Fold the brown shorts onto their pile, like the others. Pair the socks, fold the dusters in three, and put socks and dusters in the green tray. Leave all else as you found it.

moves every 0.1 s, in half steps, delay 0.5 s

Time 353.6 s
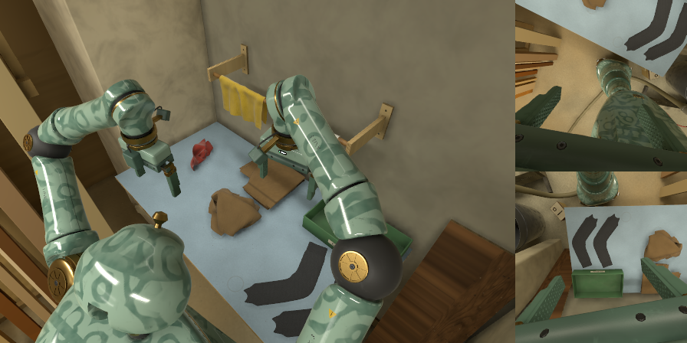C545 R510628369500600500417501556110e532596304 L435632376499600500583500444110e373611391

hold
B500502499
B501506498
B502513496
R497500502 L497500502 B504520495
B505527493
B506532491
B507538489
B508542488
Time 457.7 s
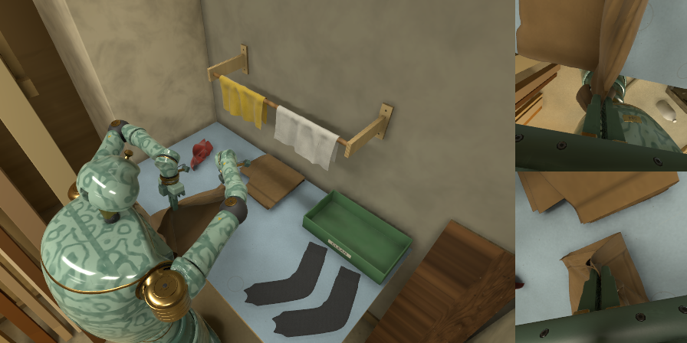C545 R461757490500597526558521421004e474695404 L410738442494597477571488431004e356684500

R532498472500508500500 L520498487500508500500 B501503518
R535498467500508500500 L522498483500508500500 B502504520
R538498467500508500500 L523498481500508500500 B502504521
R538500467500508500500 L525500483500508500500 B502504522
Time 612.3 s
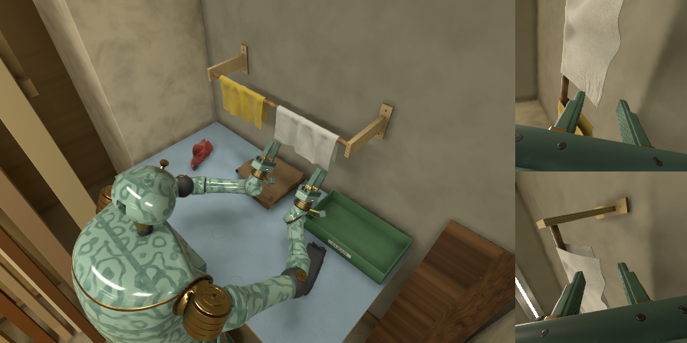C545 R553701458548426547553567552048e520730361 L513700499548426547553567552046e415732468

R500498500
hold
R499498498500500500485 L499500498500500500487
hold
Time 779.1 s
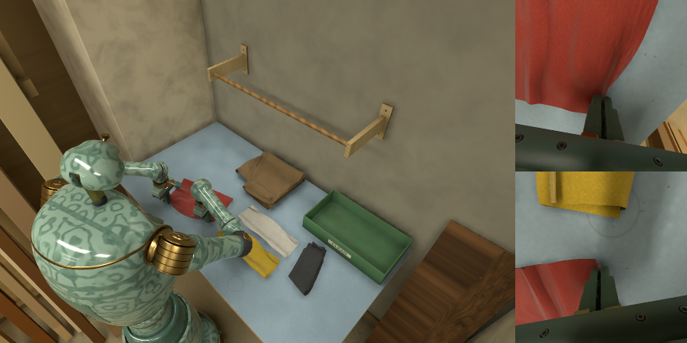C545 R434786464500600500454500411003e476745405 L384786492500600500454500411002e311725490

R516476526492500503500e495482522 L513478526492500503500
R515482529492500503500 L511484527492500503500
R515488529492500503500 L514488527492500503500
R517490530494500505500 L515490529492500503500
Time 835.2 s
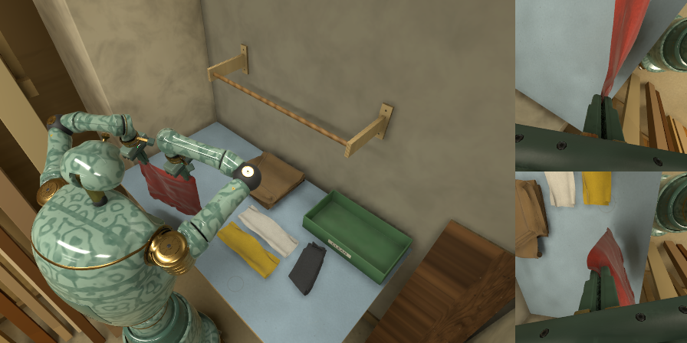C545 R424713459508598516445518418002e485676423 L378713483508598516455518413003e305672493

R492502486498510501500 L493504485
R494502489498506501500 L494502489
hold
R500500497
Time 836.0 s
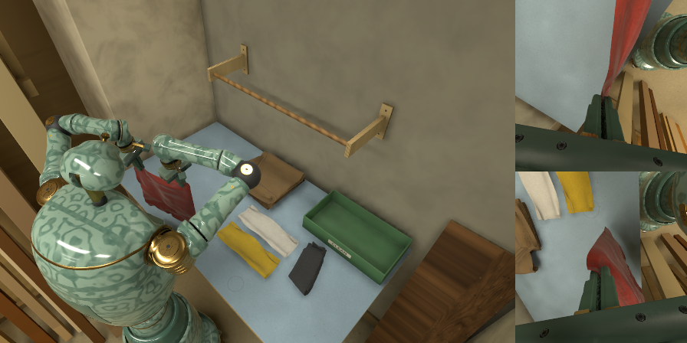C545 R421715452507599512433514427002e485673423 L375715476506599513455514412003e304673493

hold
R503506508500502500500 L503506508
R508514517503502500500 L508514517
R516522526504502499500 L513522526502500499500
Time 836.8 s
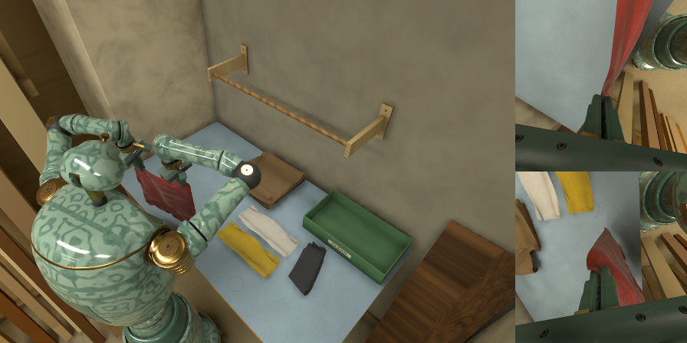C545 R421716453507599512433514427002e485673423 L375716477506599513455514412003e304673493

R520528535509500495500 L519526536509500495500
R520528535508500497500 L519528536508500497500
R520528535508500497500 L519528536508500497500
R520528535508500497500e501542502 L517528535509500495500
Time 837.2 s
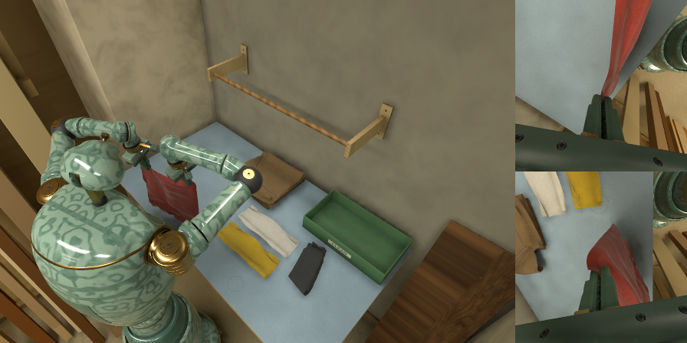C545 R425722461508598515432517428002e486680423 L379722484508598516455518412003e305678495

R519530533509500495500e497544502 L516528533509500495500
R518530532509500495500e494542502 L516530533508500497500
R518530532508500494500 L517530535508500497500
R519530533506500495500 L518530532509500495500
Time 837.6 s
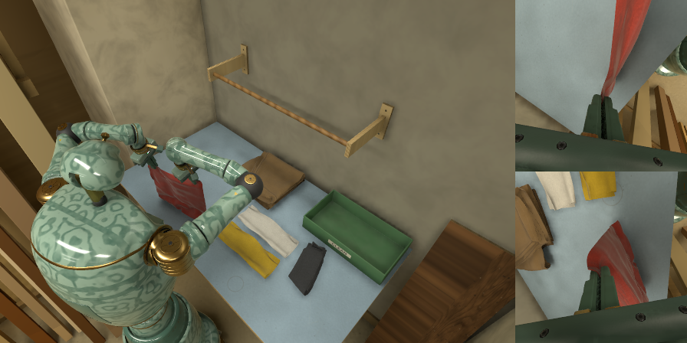C545 R429728469511597521433523429002e487687424 L383728492510597521456523413003e307684496

R519532533508500497500 L518530532509500495500
R518530532508500497500 L516530533509500495500
R518530532509500495500 L516530533506500495500
R518532532509498495500 L516532533506500495500
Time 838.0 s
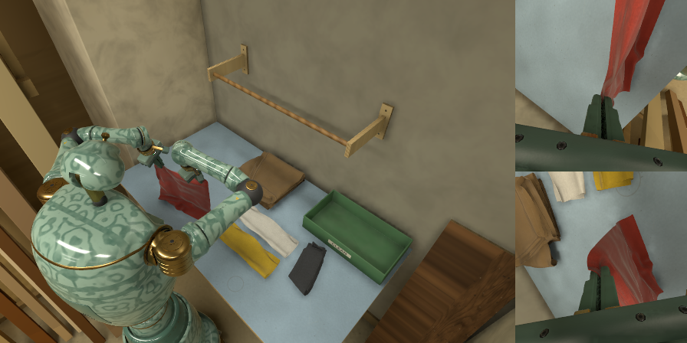C545 R434735477514595527434529431002e486698424 L387735501513595527456530415003e309692497

R518532532508498494500 L518532532509502495500
R518532532506498495500e489542496 L517532530509502495500
R517532530506498495500 L515532532509500495500
R515534529509498495500 L515532532509500495500
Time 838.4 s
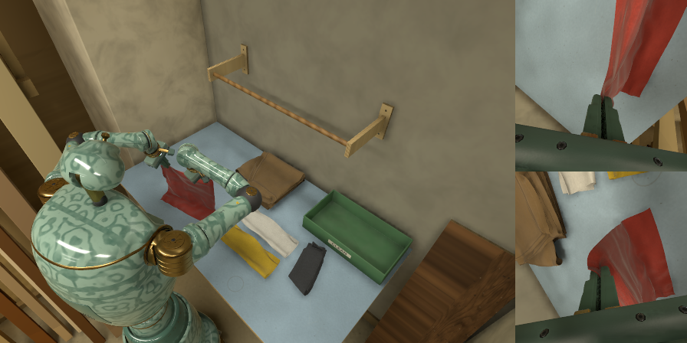C545 R437741484516594531434534432002e485704424 L391741507516594532457535417003e310697497

R515534529509496495500 L515534529508500497500
R517536528506496495500 L514536527508500497500
R516536526505494493500 L513536526508500497500
R512538524505492493500 L512538524508500497500
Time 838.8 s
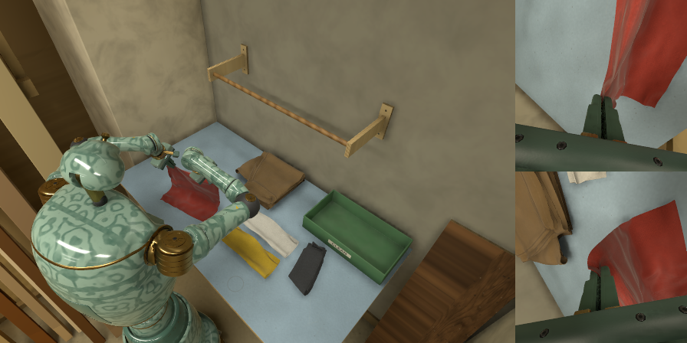C545 R441748491519592536437539433002e484712423 L394748514519591536458541419003e312703497

R510538523505492493500 L512538521505500496500
R511532517503494495500 L511530517505500496500
R507522512503496495500 L507522512
R504510505 L502510506
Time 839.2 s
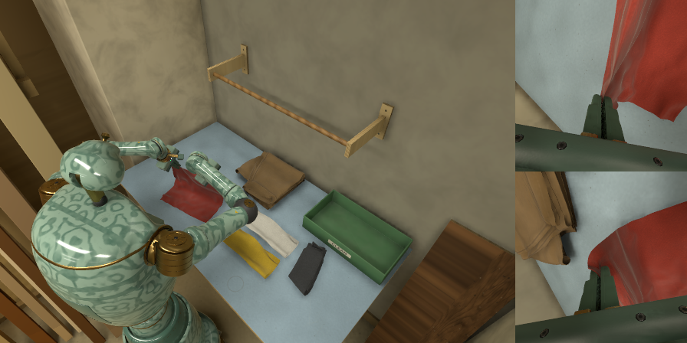C545 R444756497521589540440544434002e482719422 L398756521521589541459546421003e313709496

hold
hold
L499500498
hold
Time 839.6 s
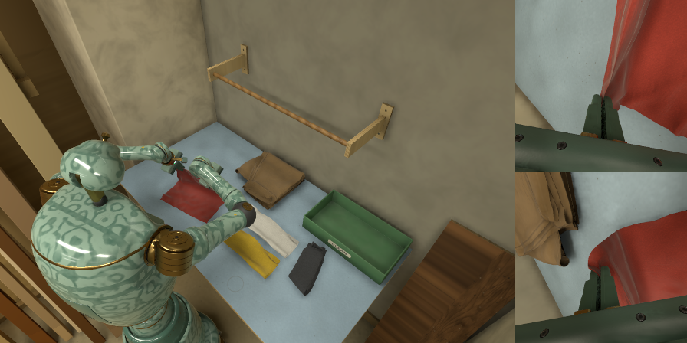C545 R446764502523587544445549432002e480723421 L400764526523587544460550423003e315714495

hold
hold
hold
hold
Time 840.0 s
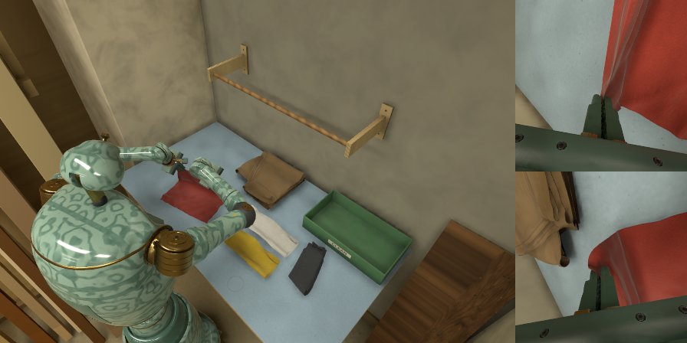C545 R447764502523586545446550432002e480723421 L400764526523587544460550423003e315715495

R501502504 L503504508503500500500
R503504508502500499500 L508510517504500499500
R505508509503500498500 L512518521
R506514508504500499500 L512524521503500498500
R505520506503498498500 L508530517505500496500
R502524503503496495500 L505534509506500498500
R499528498503496495500 L502534506506500498500
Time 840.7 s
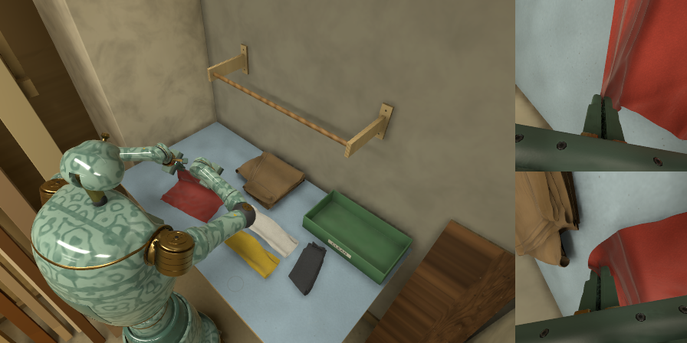C545 R447764503523586545446550432002e479724422 L401765527523586545460550423003e316715494

R498532494502496496500 L501534502504502499500
R494532489502496496500 L496530495504504499500
R490530485502496496500 L492526486506504501500
R487528477502496496500 L488522482506504501500
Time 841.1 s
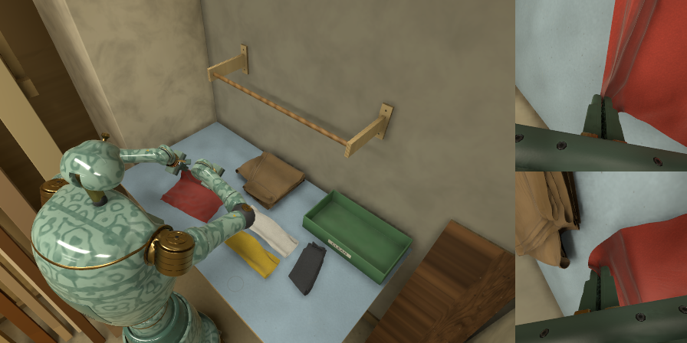C545 R448767505524585547447552433002e479725421 L403770531524585547461552424003e318718494

R486528473503498498500 L485520478504504502500
R485528471503498498500 L487518477503504500500
R485524471500498497500 L487516477
R483522472 L487516477
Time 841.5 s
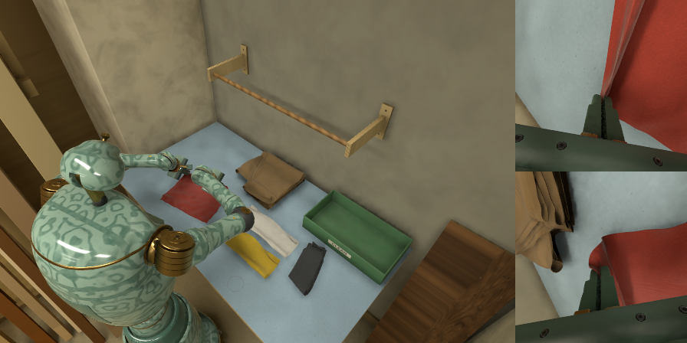C545 R447774504525583549450555432002e478728419 L403777532525583549461555426003e318722492

R483520472499498498500 L485512478
R487516474 L489510480
R492510481 L490508485
R495504491
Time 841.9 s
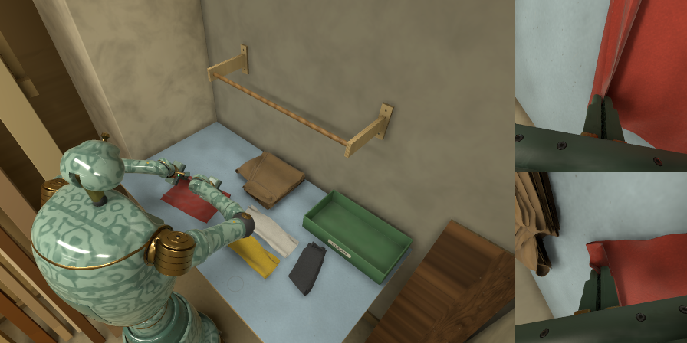C545 R444780499526582551453557433002e478732416 L401782527526582551458557429003e315724491

L498500497
R499500498
hold
R500498500 L500498500
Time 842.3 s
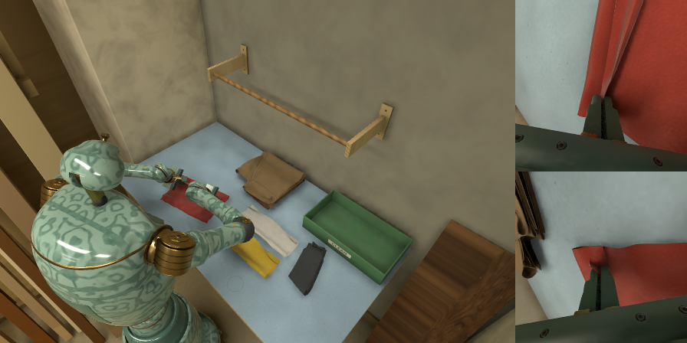C545 R441785493526582551455557432002e478736414 L398785523526582551458557429003e312726489

R501490502 L501492502
R504480505498500501500 L502484503498500501500
R507470509 L502474506497500502500
R508466514496500501500 L503468508497500502500
R508466517494500502500 L506468511497500502500
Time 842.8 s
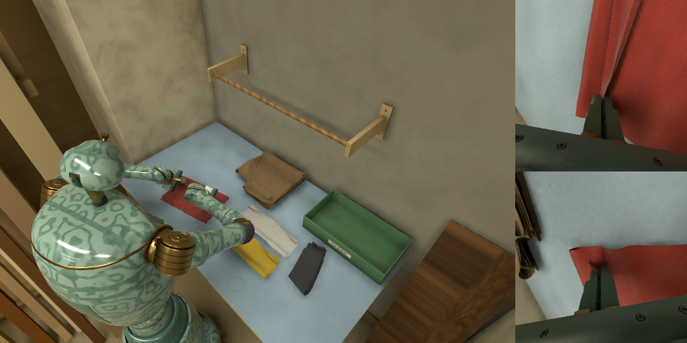C545 R441785492526582551455557432002e478736413 L397785522526582551458557429003e312726489

R509466518 L508470514497500502500
R512466518497500502500 L510470515495500504500
R512468518495500504500 L510470515494500502500
R513468523495502504500 L512470518494500502500
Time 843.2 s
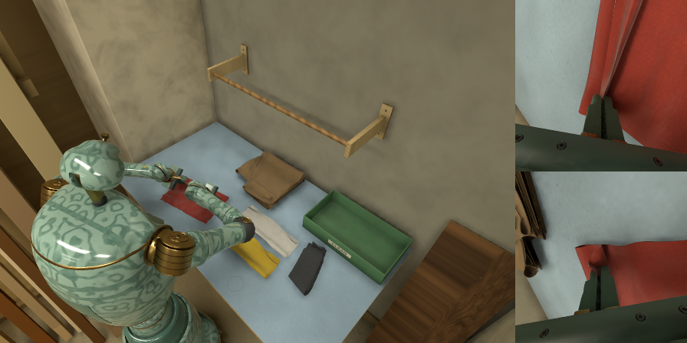C545 R442781493526583550454556431002e479734415 L398782523525583549458555428003e312724490

R514472524494502505500 L513470523494500502500
R516476526492502503500 L513476526494500502500
R516484526494502502500 L516484526495500504500
R518492529 L517496528497500502500
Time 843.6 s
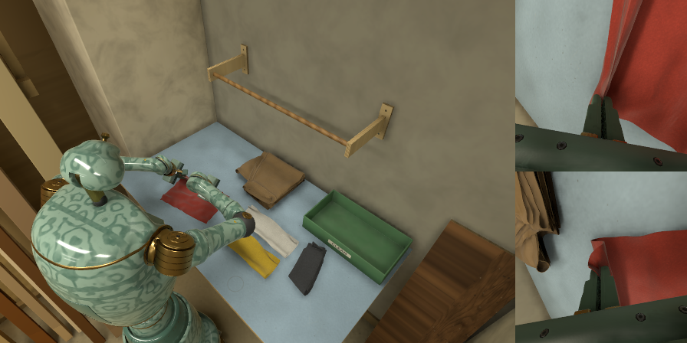C545 R443775497524585548454553429002e479731417 L399776525524585547456553427003e314721492

R517504528498500501500 L515506529
R516508523 L513512523
R510508515 L508512517
R503504508 L503508508
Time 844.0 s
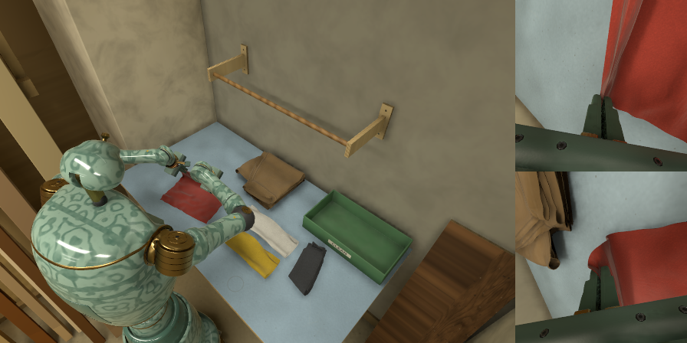C545 R446769502522587543451548427002e478726421 L402770530522587543456549425003e318718494

R501502502
hold
hold
hold
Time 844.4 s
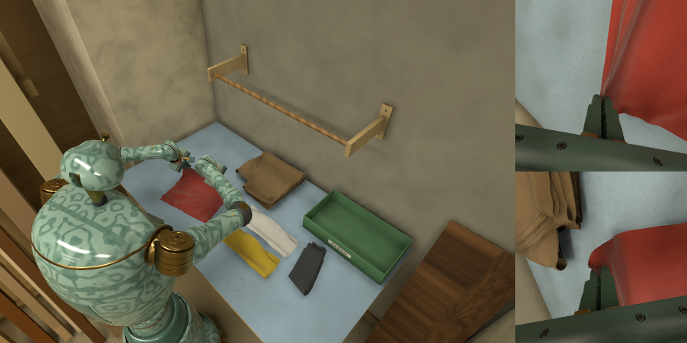C545 R450770509522588541450546427002e476724424 L406771536522588542455547424003e324718494

R500508500503500498500 L500506500502500499500
R499516498506500498500 L499514498504500499500
R497516492506500498500 L498518494506500498500
R494512487505498496500 L494512489508500497500
R489508480506498495500 L488508482508500497500
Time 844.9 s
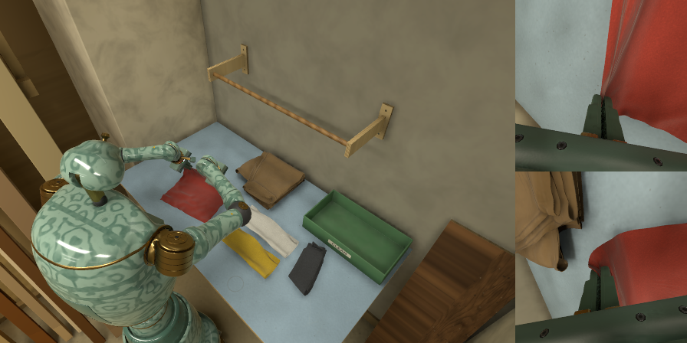C545 R450770509522588542450547427002e476724424 L406772537522588542455547424003e324718494

R483504472505498496500 L486504476506500498500
R482504468505500496500 L486502473505500496500
R483506470505500496500 L486504473505500496500
R486508473 L484508474
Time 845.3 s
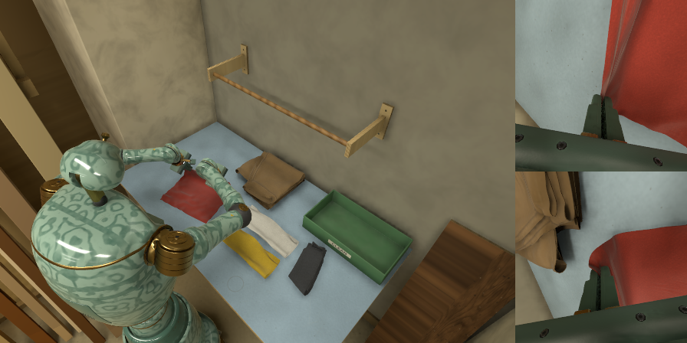C545 R450773509523587544451549428002e476726422 L406775537522587544456549425003e324720494

R484512474503500498500e507508489 L486510476504500499500
R486516476 L488514479504500499500
R486518476503500498500 L489514480504500499500
R487520477 L488516482
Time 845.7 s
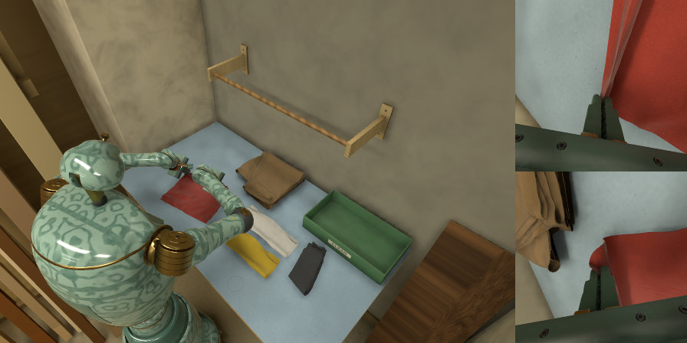C545 R447774503525584548453554430002e478730418 L403776531525584548457554428003e318722492

R488522479 L488518482
R489522480 L490518485
R491524482 L492518483
R493522485 L493516488
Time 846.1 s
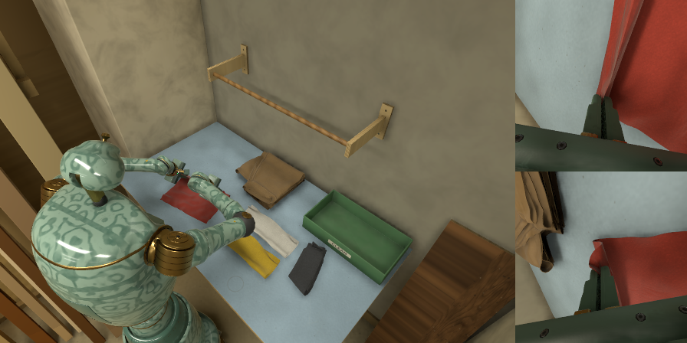C545 R444777498526582550454556431002e479732416 L400779527526582551458557429003e314724491

R494516489 L494512492
L496506495
L499502498
hold
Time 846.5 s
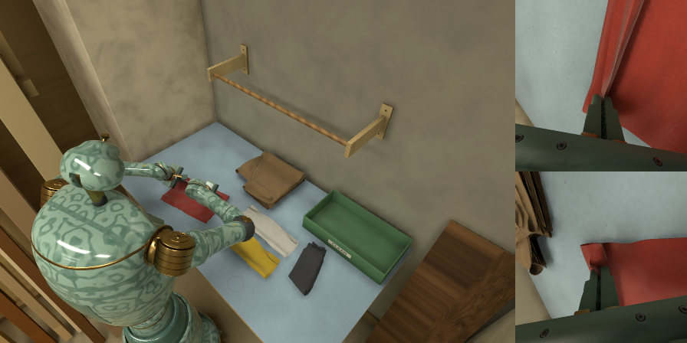C545 R442781494527582551455557432002e479735414 L398782523526582551458557429003e312726490

hold
R501492502 L501492502
R504482505498498501500 L504482505498500501500
R507472512497500502500 L506476511497500502500
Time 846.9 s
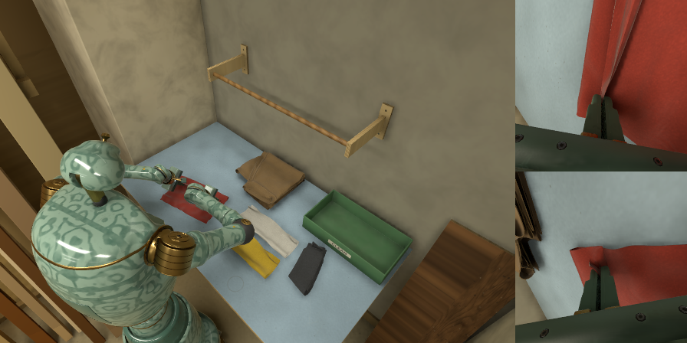C545 R440785492526582551455557432002e478737413 L397785522526582551458557429003e312727489

R510470515496500501500 L508474514496500501500
R511470520494500502500 L508474517496500501500
R512476521 L509478518496500501500
R516480526497500502500 L513482523497500502500
R518484529497500502500 L514486524497500502500
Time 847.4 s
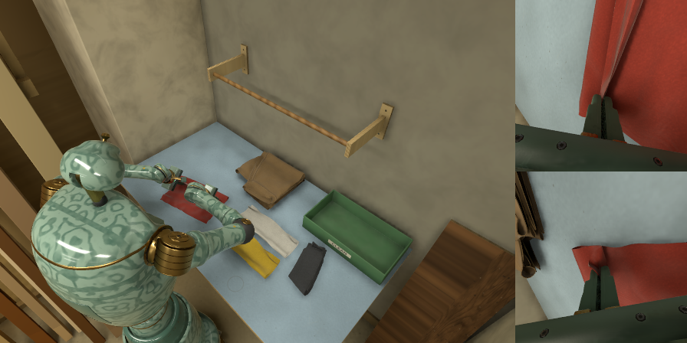C545 R441783492526583550455556431002e479735414 L398783522525583550458556429003e312726490

R521486532497500502500 L515488529497500502500
R519490533497500502500 L517492530
R514498524 L514496524
R508506514503500498500 L509504518502500499500
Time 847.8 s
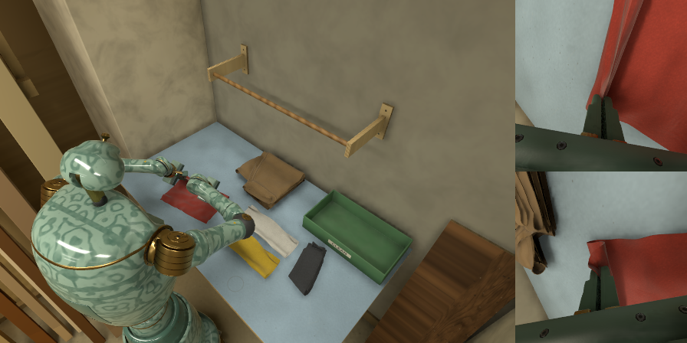C545 R443777497525584548454553429002e479731417 L400778526525585547457553427003e315723491

R504518505506500495500 L505516509506500498500
R500528500509500495500 L501526502509500495500
R498530494509500495500 L496528495509500495500
R493526485506500495500 L493524488508500497500
